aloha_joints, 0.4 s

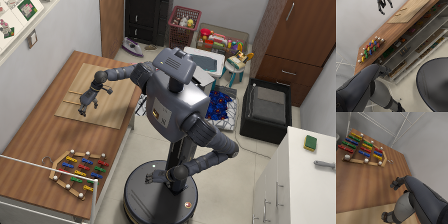R joints -49 32 47 132 62 -64 -15, 277 -433 134, 0 0 -100, 99 12 0, 70, tips 15 4 124, 24 89 125, 7 90 125, -10 40 66, -21 39 60. L joints -45 10 -2 140 35 -71 -55, 199 137 35, 0 0 -100, -50 86 0, 96, tips 15 12 123, 21 -106 124, 4 -106 125, -13 -107 122, -28 -104 102. Torso joints 732. Base. Camera 870 747 1622, -49 -46 -74, -77 63 11
[-0.792, 0.176, -0.036, 2.438, 0.615, -1.238, -0.958, 1.00, 0.015, 0.012, 0.123, 0.021, -0.106, 0.124, 0.004, -0.106, 0.125, -0.013, -0.107, 0.122, -0.028, -0.104, 0.102, -0.859, 0.551, 0.828, 2.312, 1.088, -1.126, -0.255, 0.73, 0.015, 0.004, 0.124, 0.024, 0.089, 0.125, 0.007, 0.090, 0.125, -0.010, 0.040, 0.066, -0.021, 0.039, 0.060, 0.732, 0.000, 0.000, 0.000]

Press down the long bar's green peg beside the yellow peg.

done
